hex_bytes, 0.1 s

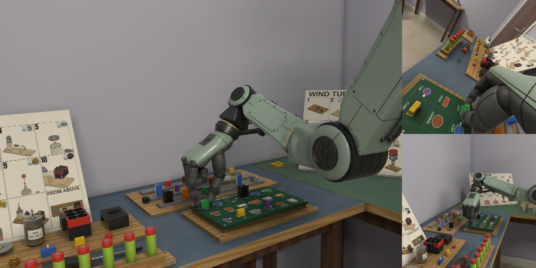R -4 307 830, -5 100 -3, -91 -5 -42, 3, tips 19 41 148, 22 74 150, 9 53 77, -13 51 68. Base. Camera 1104, -1 18 98, 100 4 0

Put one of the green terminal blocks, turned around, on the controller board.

7FD808827800800800FFF7F48067F9800800800800800800800800800800800800
